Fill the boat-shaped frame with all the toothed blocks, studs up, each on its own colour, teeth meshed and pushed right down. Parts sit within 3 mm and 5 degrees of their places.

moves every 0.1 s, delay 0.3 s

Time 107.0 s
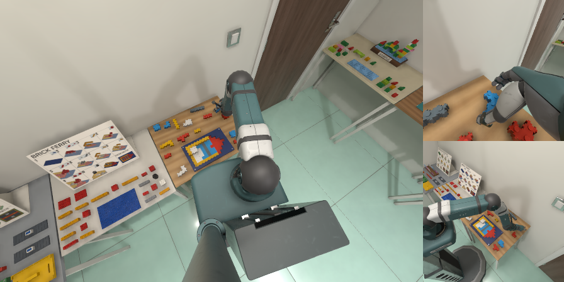C564 R512732437451582530555502584076t515501624i522592625m504592625e526609365

R501511500
hold
R500500500
hold
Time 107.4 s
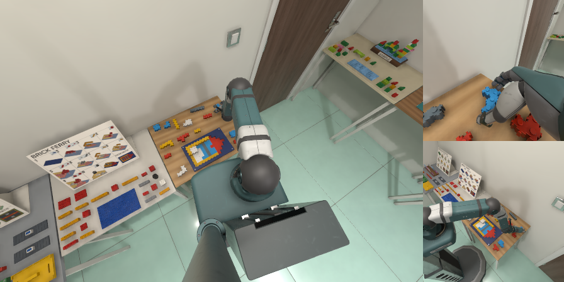C564 R513739437448577538560501580076t515501624i522592625m504592625e527618365

Rt500505500i500494500m500495500
Rt500506500i500496500m500498500
Rt500505500i500495500m500496500
Rt500505500
R500500500499499499500t500505500i500497500
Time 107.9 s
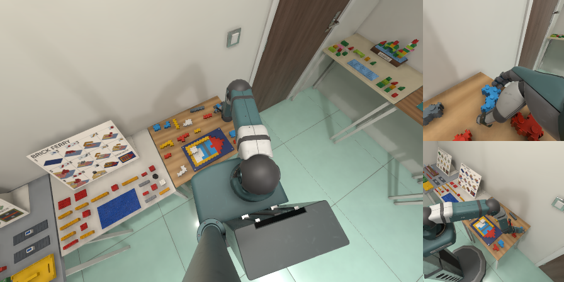C564 R513740437448577538560501580071t515503624i521590625m504590625e527618365

R499499502494494492500i500497500m500498500
R498498503489486484500
R496498504488477476500t500502500
R496497504490470472500i499499500
